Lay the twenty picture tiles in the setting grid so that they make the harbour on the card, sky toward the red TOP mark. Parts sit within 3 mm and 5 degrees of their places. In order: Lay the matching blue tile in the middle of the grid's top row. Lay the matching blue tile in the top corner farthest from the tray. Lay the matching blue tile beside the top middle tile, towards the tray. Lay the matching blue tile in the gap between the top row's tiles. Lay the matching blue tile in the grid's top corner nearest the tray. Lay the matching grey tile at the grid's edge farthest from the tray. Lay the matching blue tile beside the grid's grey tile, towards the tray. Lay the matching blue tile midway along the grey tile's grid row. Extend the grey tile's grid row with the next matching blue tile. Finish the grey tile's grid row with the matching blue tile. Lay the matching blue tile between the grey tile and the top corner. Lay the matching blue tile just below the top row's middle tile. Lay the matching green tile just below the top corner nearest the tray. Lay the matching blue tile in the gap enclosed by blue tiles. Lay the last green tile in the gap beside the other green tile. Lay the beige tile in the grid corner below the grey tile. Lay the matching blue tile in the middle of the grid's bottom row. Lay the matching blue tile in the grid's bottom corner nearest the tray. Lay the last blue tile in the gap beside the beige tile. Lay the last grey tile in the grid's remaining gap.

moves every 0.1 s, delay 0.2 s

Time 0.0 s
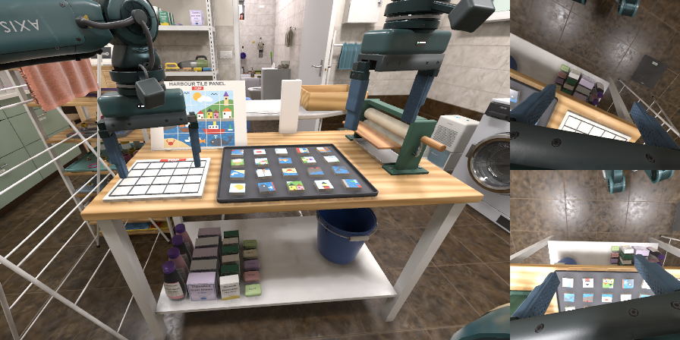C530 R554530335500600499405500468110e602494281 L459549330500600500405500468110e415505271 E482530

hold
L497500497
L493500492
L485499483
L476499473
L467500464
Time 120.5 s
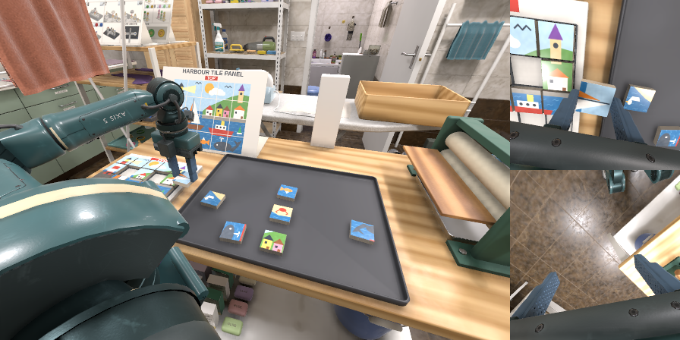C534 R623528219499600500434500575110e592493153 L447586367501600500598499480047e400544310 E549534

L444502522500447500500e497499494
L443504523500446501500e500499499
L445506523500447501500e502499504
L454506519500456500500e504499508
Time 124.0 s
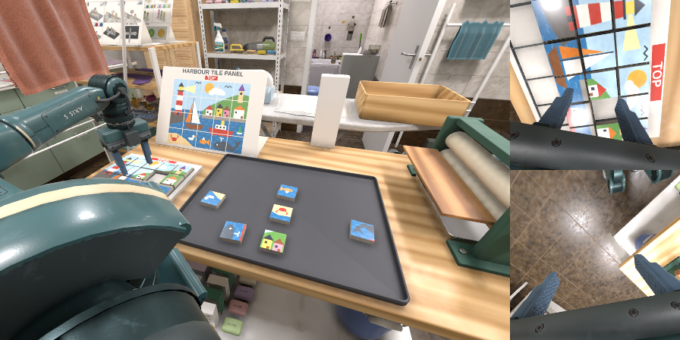C534 R623528219499600500434500575110e592493153 L421586374499600500575501566062e396543303 E549534

L559500465499549499500e502502504
L558500466499549499500e505502511
L559501465499549499500e509501518
L559501466499549499500e512500524
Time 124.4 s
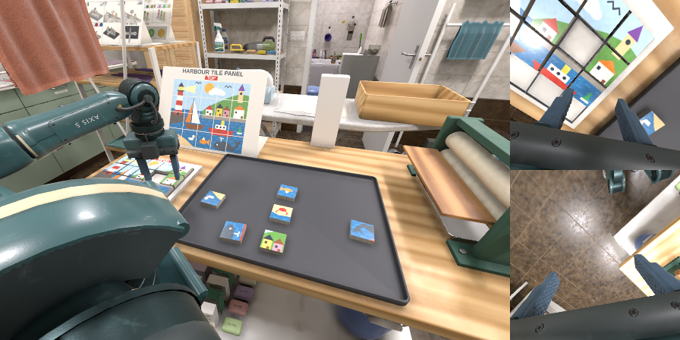C534 R623528219499600500434500575110e592493153 L446586359499600500600501501062e397544305 E549534

L559500466500549499500e519499531
L559500467500549499500e525499537
L559502470499548499500
L560504471499548500500
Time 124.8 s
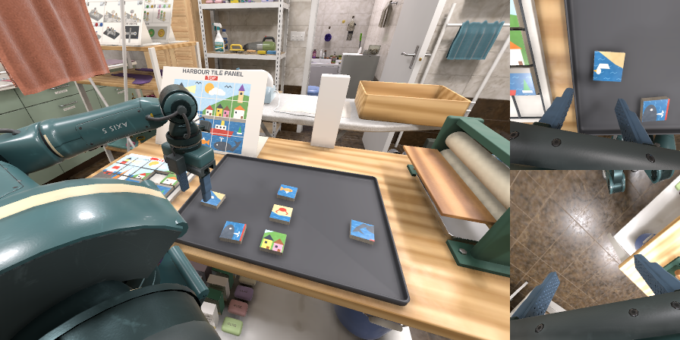C534 R623528219499600500434500575110e592493153 L471586345499600500575501434062e405544318 E549534

L559508468500548500500
L556510465500547499500
L547510468499540499500
L536509475499531499500e542500523
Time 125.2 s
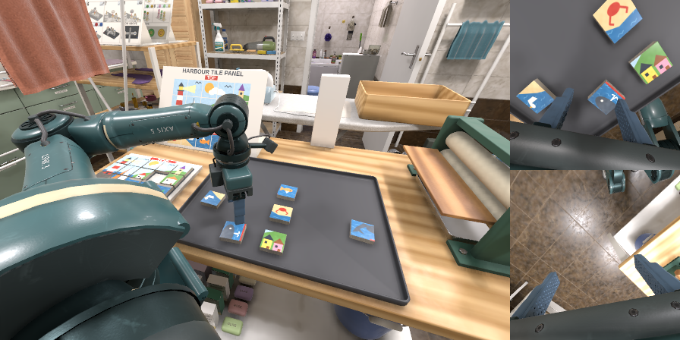C534 R623528219499600500434500575110e592493153 L496589331499600501514501401062e425543337 E549534

L523506484500520499500e528499514
L512502491500511499500e515499507
L506501496500505499500e506500503
L502500499
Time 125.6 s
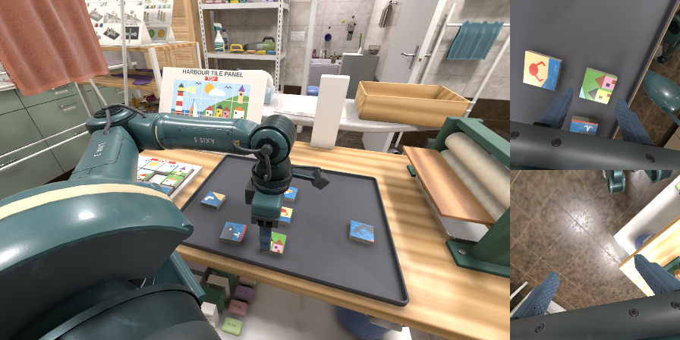C534 R623529219499600500434500575110e592493153 L509593322499600500473500404062e439544344 E549534

hold
hold
hold
L501505501
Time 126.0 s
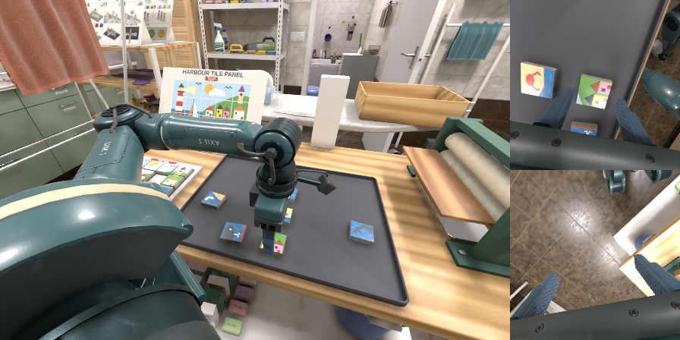C534 R623529219499600500434500575110e592493153 L510593321500600500470500404062e439544344 E549534

L502510502500499501492
L501511501
L501509501
L500505500
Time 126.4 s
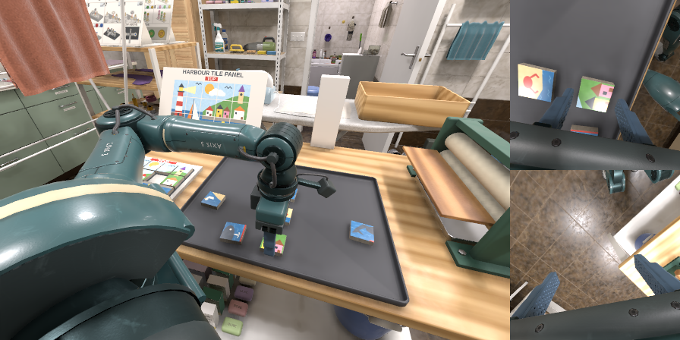C534 R623529219499600500434500575110e592493153 L511596322499600500471500404054e440544344 E549534

hold
hold
L500500500500500500481
hold
hold
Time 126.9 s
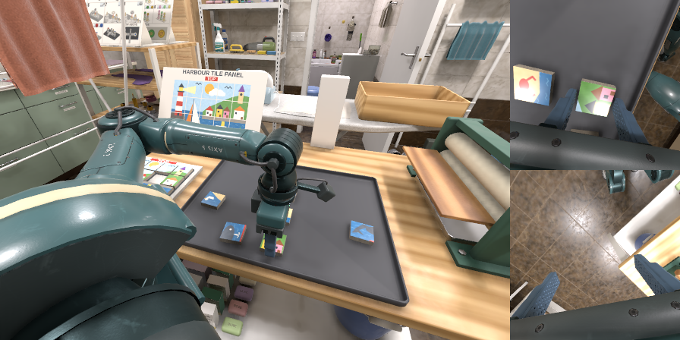C534 R623529219499600500434500575110e592493153 L511597322499600500471500404054e440545344 E549534

hold
hold
hold
L498491501
L494481505
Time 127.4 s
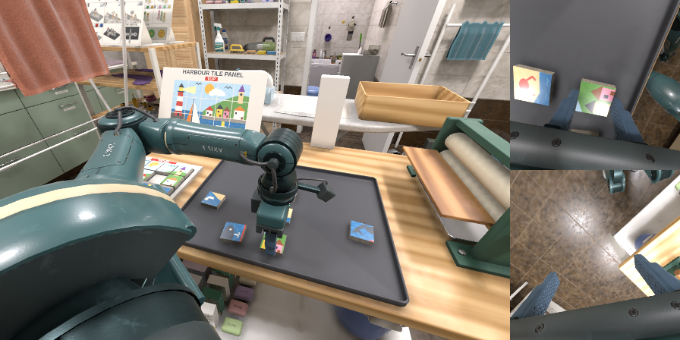C534 R623529219499600500434500575110e592493153 L511597322499600500471500404047e440545344 E549534

L482477514
L469480524
L458487531500500500500
L452493534
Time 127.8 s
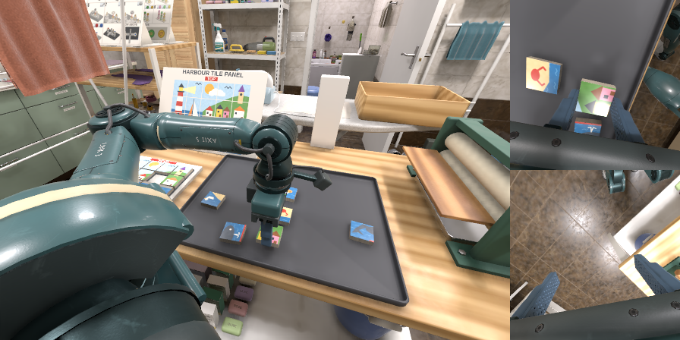C534 R623529219499600500434500575110e592493153 L505590326500600500471500404047e430543340 E549534

L448497534500500500500e452503462
L448499531e459505462
L448500531e467505465
L449500533e474502468
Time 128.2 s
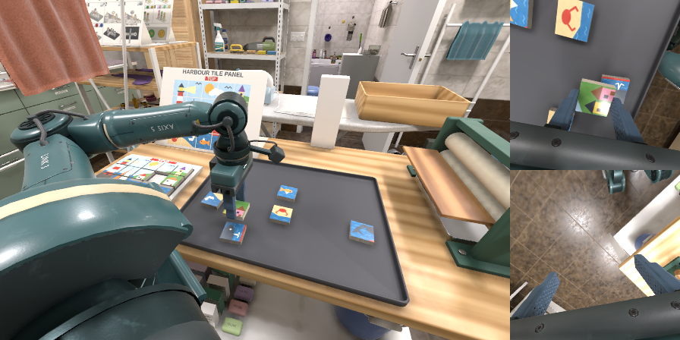C534 R623528219499600500434499575110e592493153 L485586340500600500471500404047e410543324 E549534

L449500534e479501472
L448500535e485501477
L449501535e489501482
L450502534501500500500e494502486
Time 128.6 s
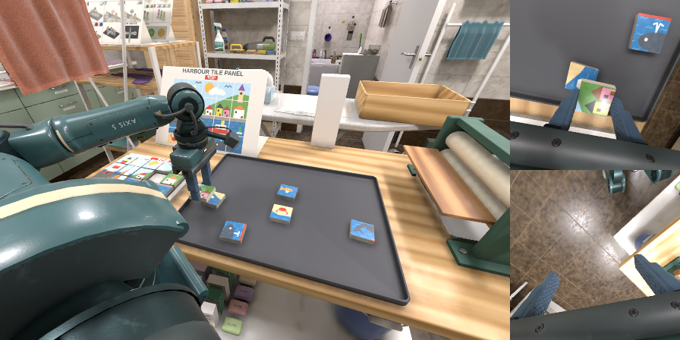C534 R623528219499600500434500575110e592493153 L462586354500600500471500404047e401544311 E549534

L450504535e495500490
L451505534e499501497
L458506529
L468505523
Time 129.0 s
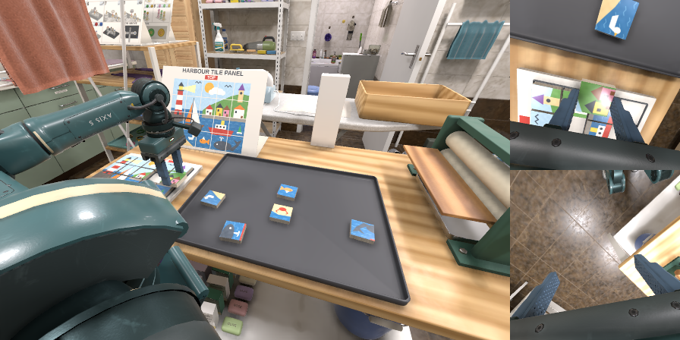C534 R623528219499600500434500575110e592493153 L440587368501600500471500404047e398544307 E549534

L480502515
L489501509
L496500504
hold
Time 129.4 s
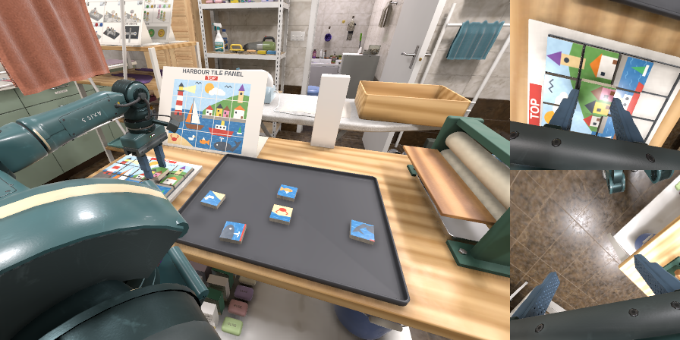C534 R623528219499600500434500575110e592493153 L428589376500600500471500404047e399544308 E549534

hold
hold
L500504501500500501500
L500508501
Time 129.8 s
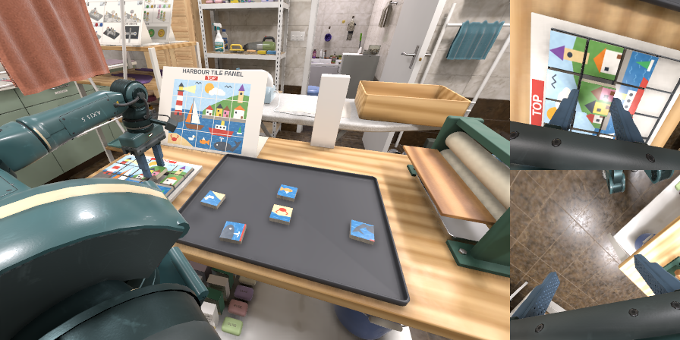C534 R623528219499600500434500575110e592493153 L427589377500600500471500404047e399544308 E549534

L500510500
L500509500
L500506500
L500504500
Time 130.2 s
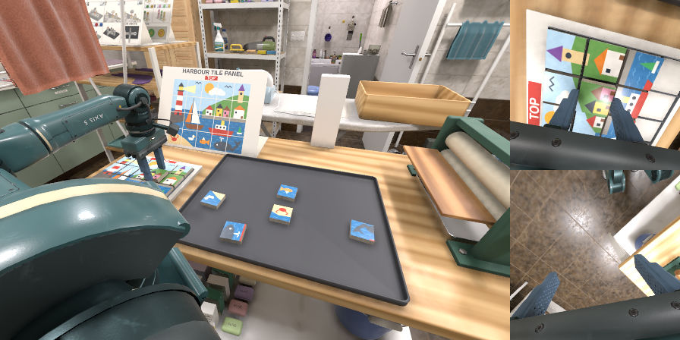C534 R623528219499600500434500575110e592493153 L427593377499600500471500404047e399544308 E549534

hold
hold
L500500500500500500510
L500500500500500500507
hold
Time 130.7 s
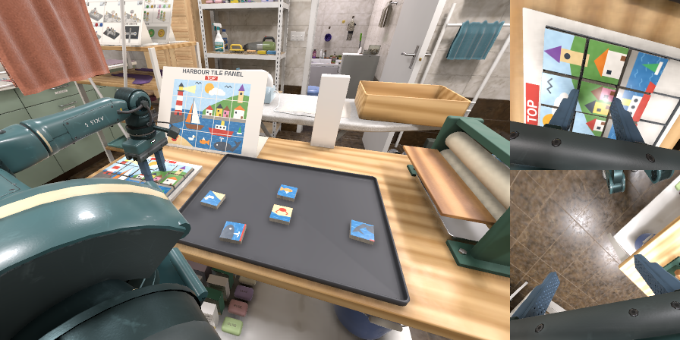C534 R623528219499600500434500575110e592493153 L427594377499600500471500404047e399544308 E549534

hold
hold
hold
L500494500
L501487499500500500508
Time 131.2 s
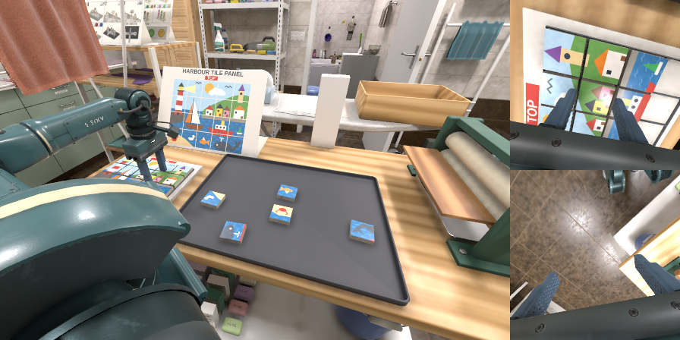C534 R623528219499600500434500575110e592493153 L427594377499600500471500404054e399544308 E549534

L506485497500503500500
L514487494499507500500
L528490489499514500500e502502505
L542493484500521500500e504503508
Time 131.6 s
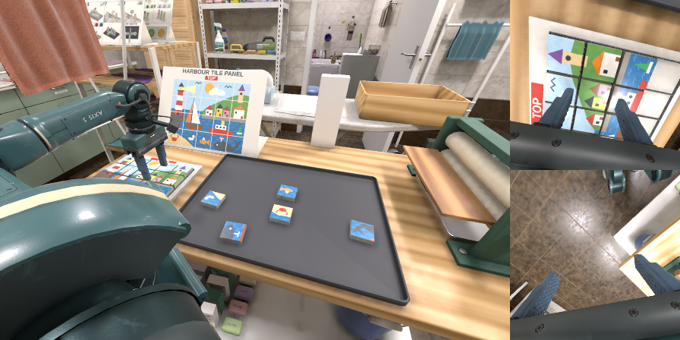C534 R623528219499600500434500575110e592493153 L430588376499600500467500406062e399543309 E549534

L552496480500527500500e506501511
L559498477500530500500e509499516
L562500475500531500500e513499521
L562500475499532499500e518500525
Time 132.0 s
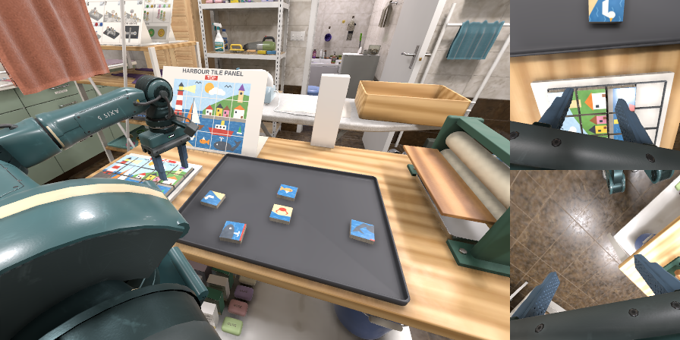C534 R623528219499600500434500575110e592493153 L451586368499600500435499424062e402543314 E549534

L562500475499532499500e523499529
L561500476500531499500e528499532
L562502475500532499500
L562504475500532500500
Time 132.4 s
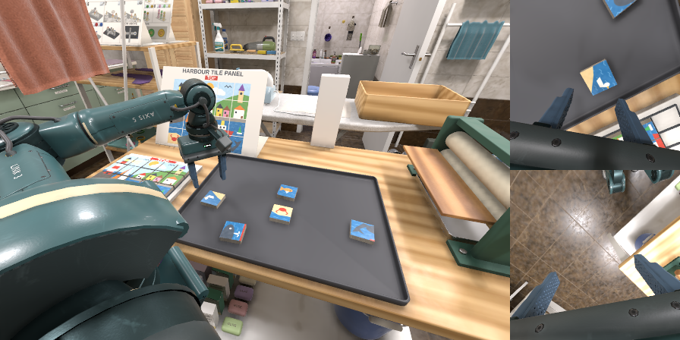C534 R623528219499600500434500575110e592493153 L478586358499600500407499462062e412543326 E549534

L561508476500531500500
L560511477499530499500
L552511480499526499500e544500523
L540509484500521499500e537499517
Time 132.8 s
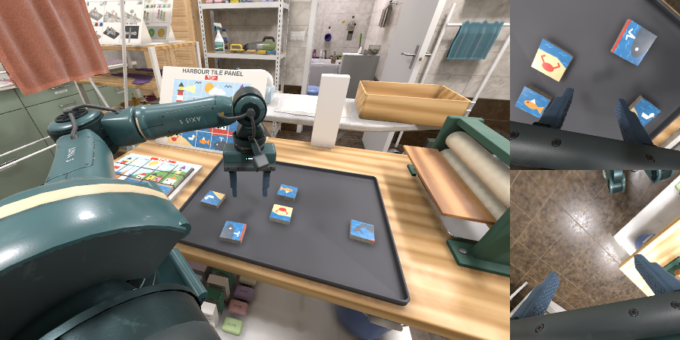C534 R623528219499600500434500575110e592493153 L504589347499600500400499508062e430543340 E549534

L525505490500513499500e523500510
L514502494500507499500e513501505
L506500498e505500502
L502500500500501500500e501500501
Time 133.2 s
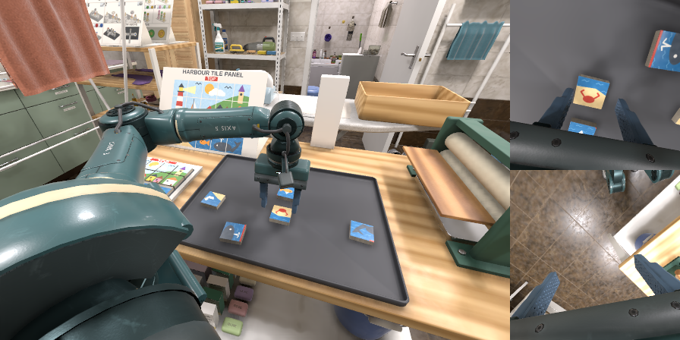C534 R623529219499600500434500575110e592493153 L517592342500600500405500530062e442544345 E549534

Le500500500
hold
hold
L500506500
L500512501501500500492
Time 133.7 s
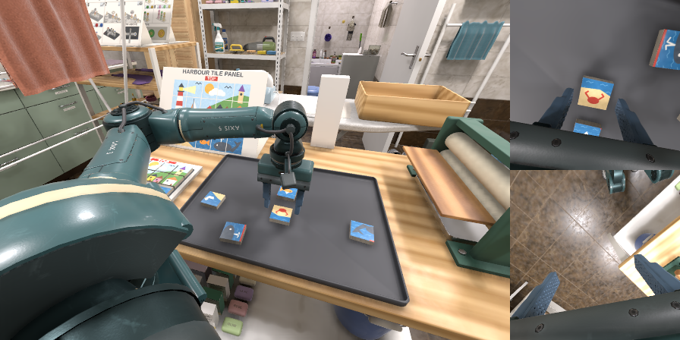C534 R623529219499600500434500575110e592493153 L517592342500600500405500531062e443544345 E549534

L500514501
L500510501
L500506500
hold
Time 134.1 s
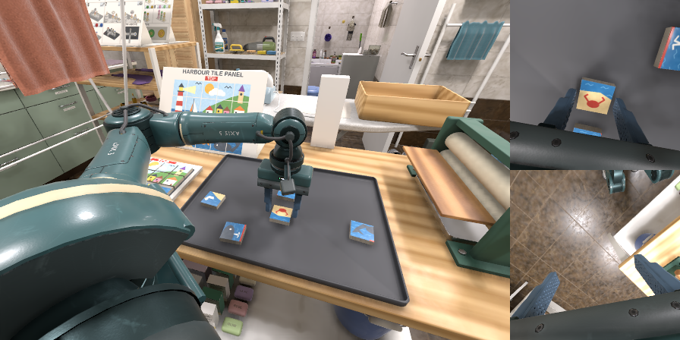C534 R623529219499600500434500575110e592493153 L517597343500600501405500531054e442545345 E549534

hold
L500500500500500500481
hold
hold
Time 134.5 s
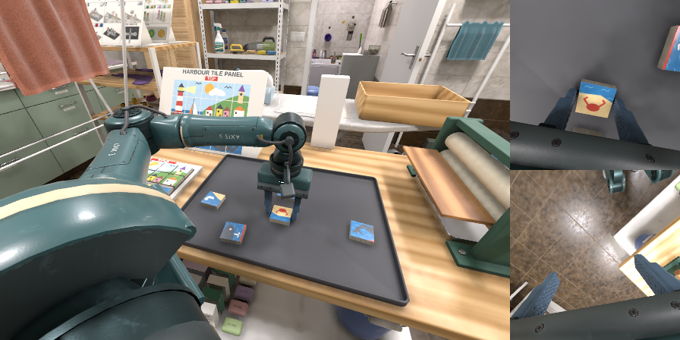C534 R623529219499600500434500575110e592493153 L517598343500600501405500531053e442545345 E549534

hold
hold
hold
L498490500500498500500
L492481501500494500500
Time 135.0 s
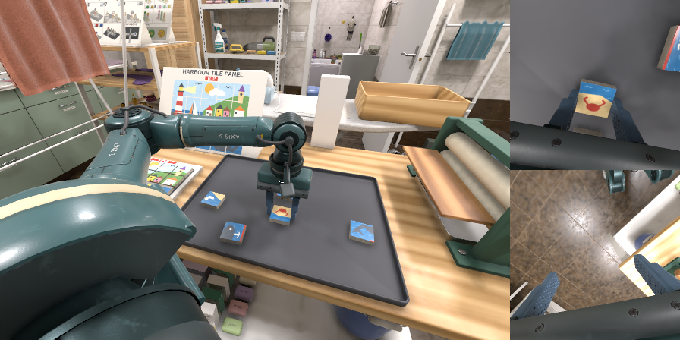C534 R623529219499600500434500575110e592493153 L517598343500600501405500531047e442545345 E549534

L476476504500484500500
L458477507500472500500
L444484509500463500500
L438491509499458500500
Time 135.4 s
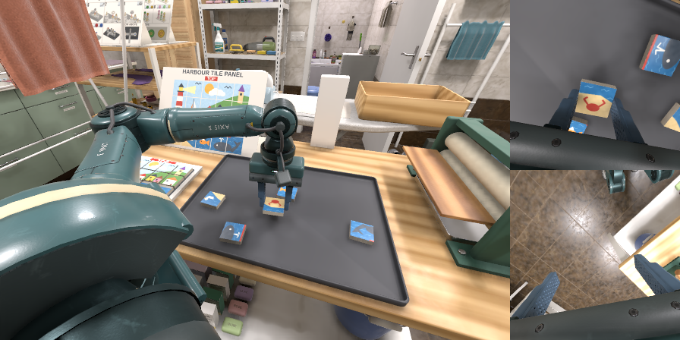C534 R623529219499600500434500575110e592493153 L507589344500600501400500508047e433543341 E549534

L435496510499456500500e447502460
L434499510500456500500e451504456
L435500510500456500500e458505453
L436500511500456500500e466505452
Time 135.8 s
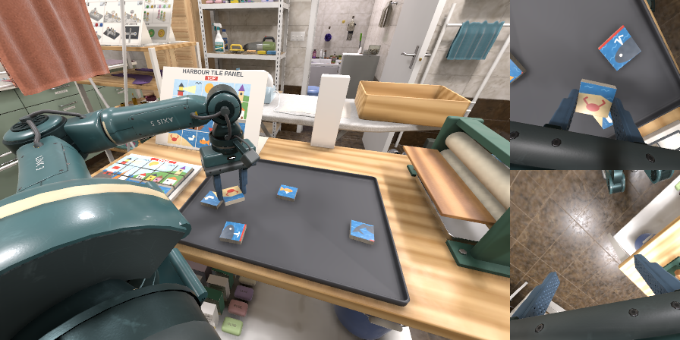C534 R623528219499600500434500575110e592493153 L480586348500600501416501446047e410543324 E549534

L435500511499456501500e470503454
L435500511499456500500e477503456
L435501511500456500500e482498460
L434500511500456501500e486490462
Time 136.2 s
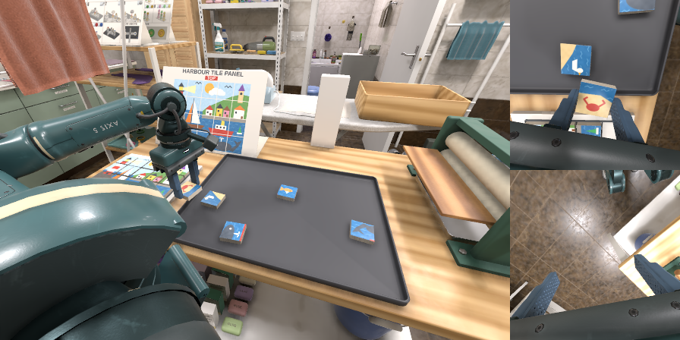C534 R623528219499600500434500575110e592493153 L452586353500600500466500406047e397545304 E549534

L435500511500456501500
L436500511500457500500
L435502511500457500500e496499483
L434502511500456501500e497501487
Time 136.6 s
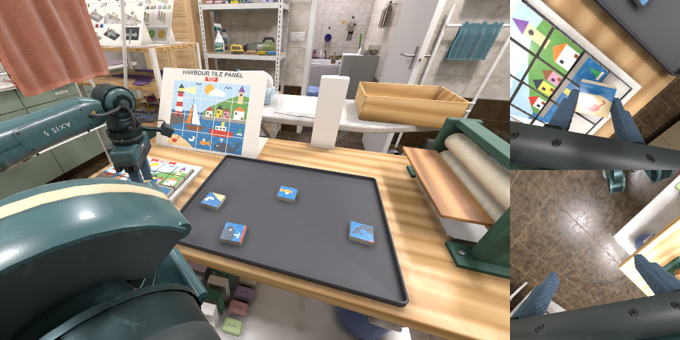C534 R623529219499600500434500575110e592493153 L424587357501600500531500405047e392543290 E549534

L435505511500456501500
L437507511500457500500
L447507509500464500500
L458506508500472501500e501502507
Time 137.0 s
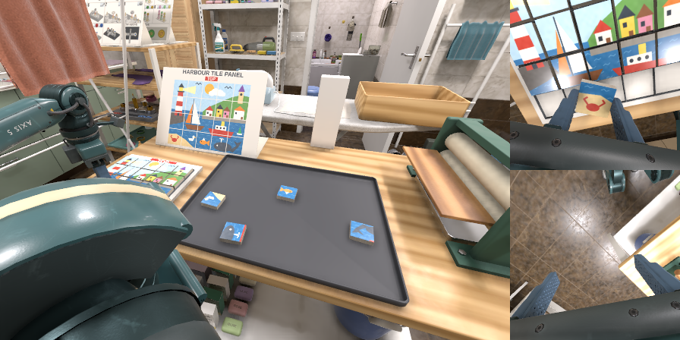C534 R623529219499600500434500575110e592493153 L396589361501600500582499443047e391542287 E549534

Re499501501 L473504506500482501500
L486502504500490501500e501502505
L495500502e501497501
hold
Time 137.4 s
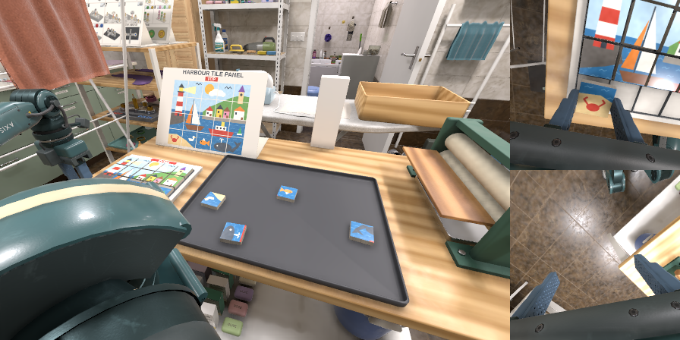C534 R623528219499600500434500575110e592493153 L383591363500600500596500471047e392543289 E549534

hold
hold
L500505500
L500509500499500501500
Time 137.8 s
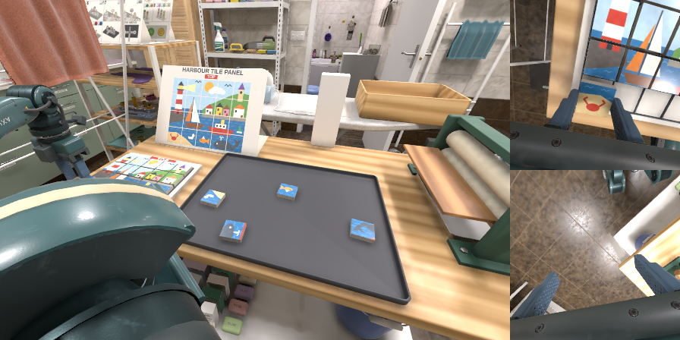C534 R623527219499600500434500575110e592492154 L382589363500600500596500471047e392540289 E549534

L500510500
L501509500
L500506500
L500504500500501500510
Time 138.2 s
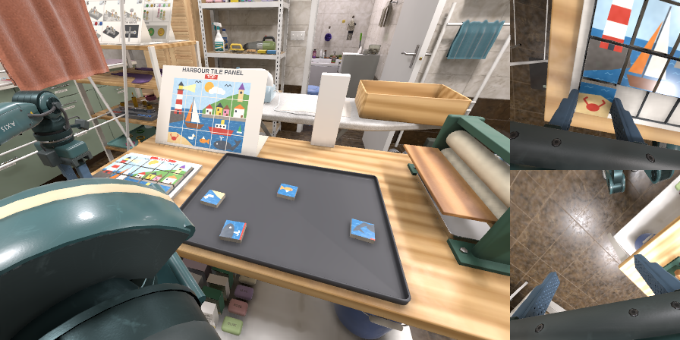C534 R623527219499600500434500575110e592492154 L382593363499600499596501471047e392541290 E549534

L500502500500500500507
L500501500500500500500
L500500500
hold
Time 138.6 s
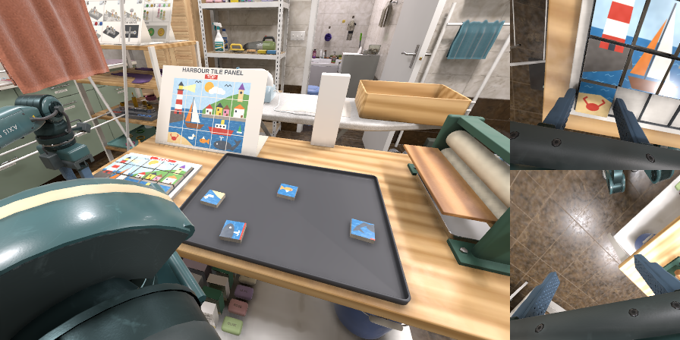C534 R623527219499600500434500575110e592492154 L382594363499600499596501471054e392541290 E549534

hold
L500493500
L501486500500501500508
L507484500500505500500
L516485500500510500500
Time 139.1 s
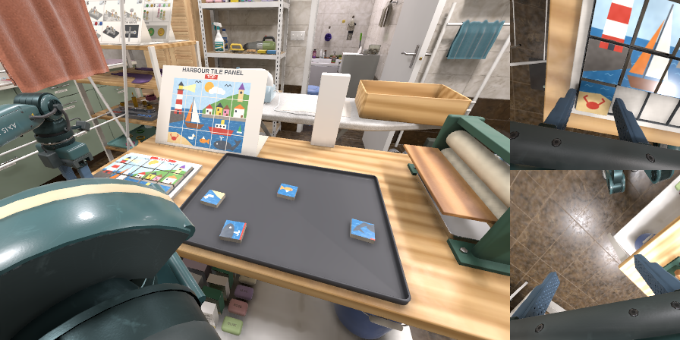C534 R623527219499600500434500575110e592492154 L382591363499600499595501470056e392540290 E549534

L531487500500519500500e500499501
L544490499500529499500e500501502
L556495499500537499500e501503506
L565498499500542499500e502503509
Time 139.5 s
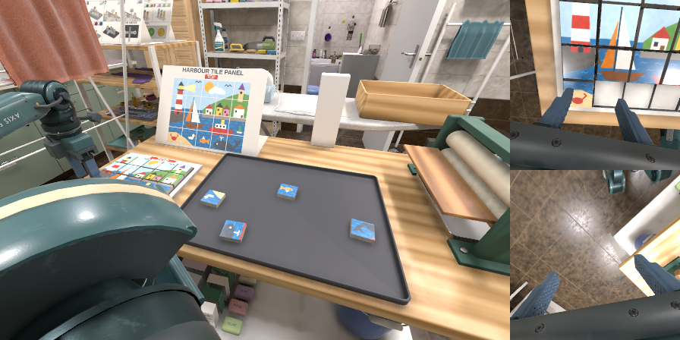C534 R623527219499600500434500575110e592492154 L395586363499600499584501445062e392540290 E549534

L568500499499544500500e504501515
L569500500499545500500e506501521
L567500500500544499500e509503527
L568500500500544499500e512502531
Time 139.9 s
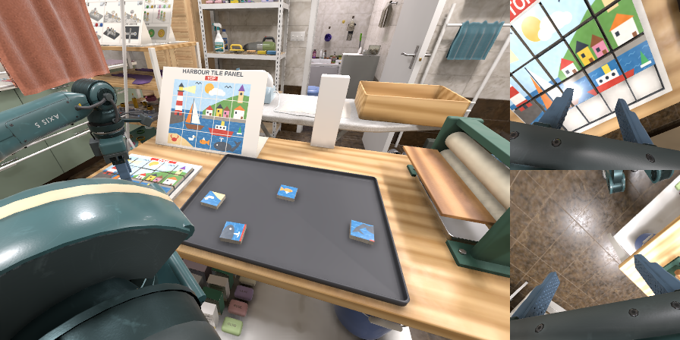C534 R623528219499600500434500575110e592493153 L423586363498600499535500406062e393541296 E549534

L567500499500543499500e515501534
L568500499499544499500e520501539
L568500499499545499500e525502542
L567500500500544499500
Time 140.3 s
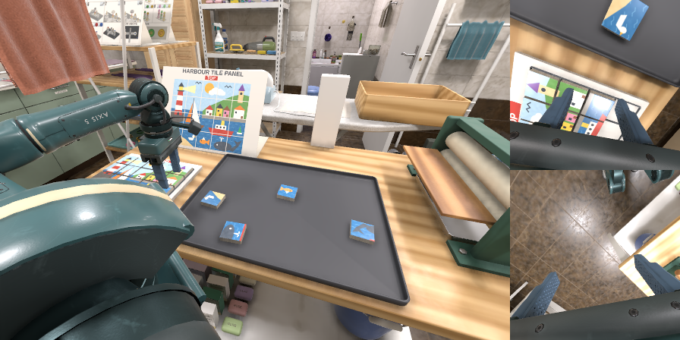C534 R623528219499600500434500575110e592493153 L452586363499600500470499405062e400542311 E549534

L567499500501544499500
L567500500500544499500
L567502500500543499500
L567504500500544499500
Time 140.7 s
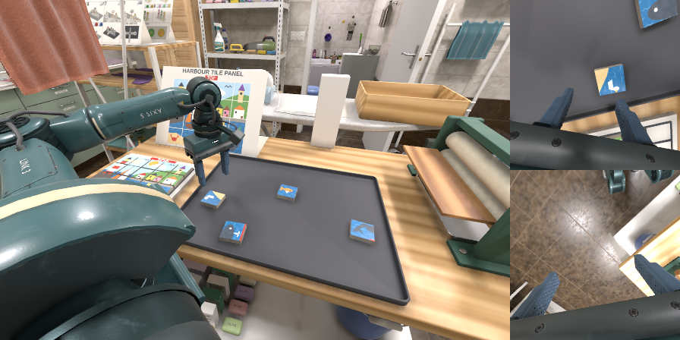C534 R623528219499600500434500575110e592493154 L481586363499600500418499443062e415542329 E549534

L566508499500544499500
L566511499501543499500e555503528
L556511500501536499500e548500520
L544508500501529499500
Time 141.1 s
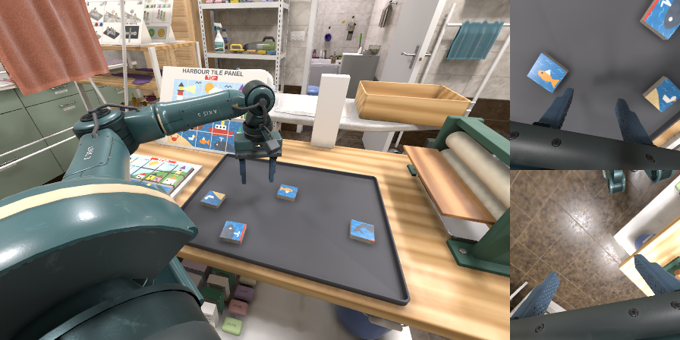C534 R623528219499600500434500575110e592493153 L509589363500600499400500504062e438545343 E549534

L528506500501519500500
L515503501500510500500
L506500501
hold
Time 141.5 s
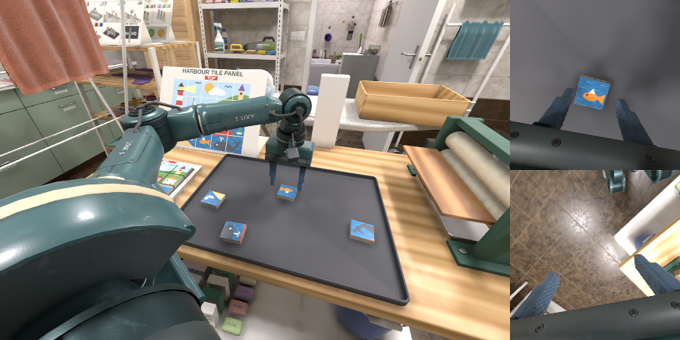C534 R623528219499600500434500575110e592493153 L522592363499600500406499534062e449545347 E549534

hold
hold
hold
L499507500
L499513499501500500492
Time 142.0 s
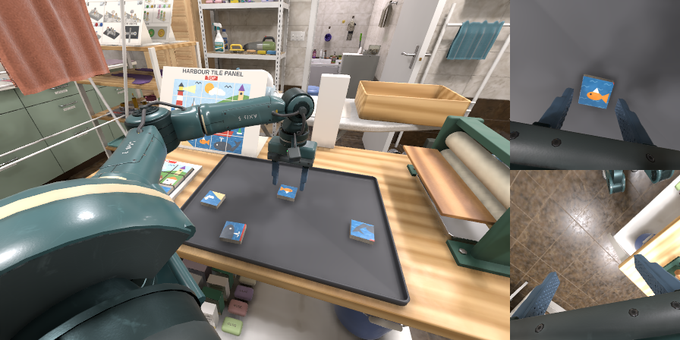C534 R623528219499600500434500575110e592493153 L523592363500600500406500535062e451545347 E549534

L500514499
L500510500
L500506500
hold
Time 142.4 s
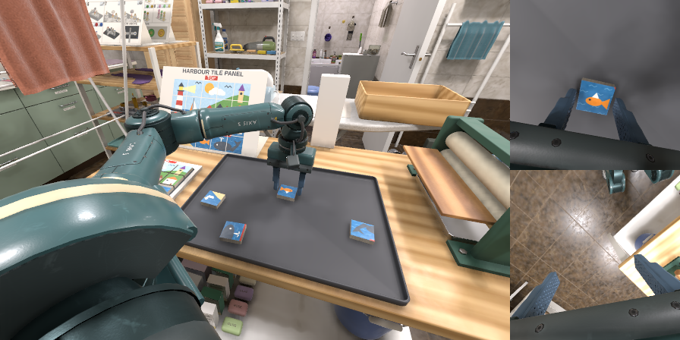C534 R623528219499600500434500575110e592493153 L523597363500600501406500535054e450546347 E549534

hold
L500500500500500499481
hold
L500500500500500500500
hold
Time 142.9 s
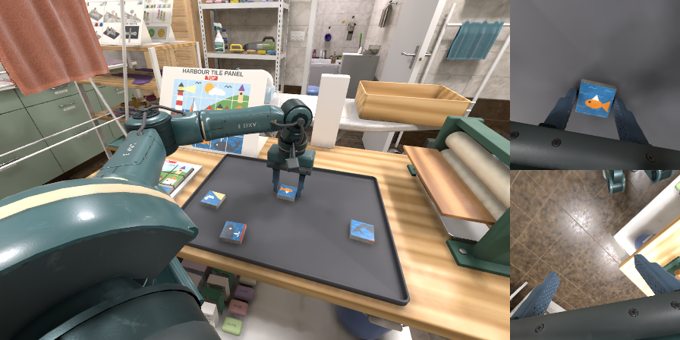C534 R623528219499600500434500575110e592493153 L523597363500600501406500535048e450547347 E549534

hold
hold
L498491500500498500500
L493482500500494500500
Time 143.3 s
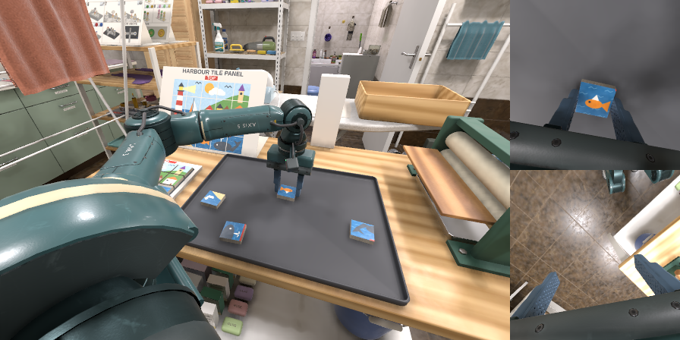C534 R623528219499600500434500575110e592493153 L523597363500600501406500535047e450547347 E549534

L477476499500482500500
L459477498500468500500
L446483497499458500500
L439491496499452500500
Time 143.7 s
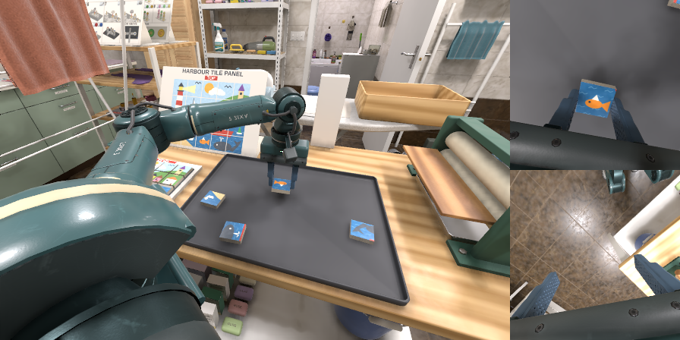C534 R623528219499600500434500575110e592493153 L514589363500600501400500510047e441544345 E549534

L436497496499450500500
L437500496499450500500
L438500496499450500500
L437500496499449500500e457498459
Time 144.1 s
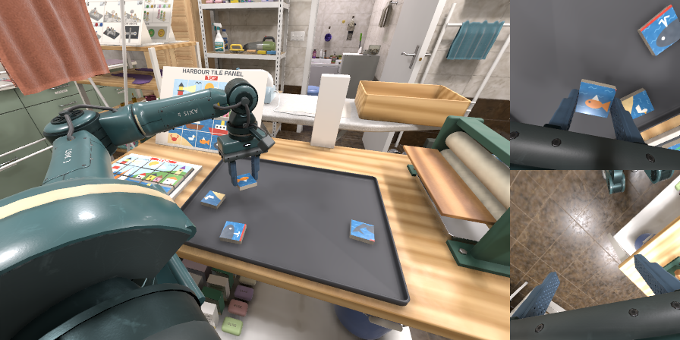C534 R623528219499600500434500575110e592493153 L487586361501600501419501441047e419543332 E549534

L437500497499450501500e462501457
L437500497499450500500
L437500497499449500500
L438500497499450501500
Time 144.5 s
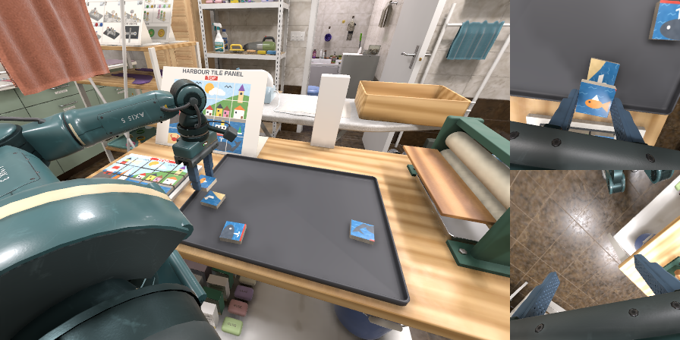C534 R623528219499600500434500575110e592493153 L460586359501600500481500402047e402542313 E549534

L438501497500450501500e482498459
L437503497500450500500e485501460
L438505497500451500500e489502465
L440507497499452500500e492499469
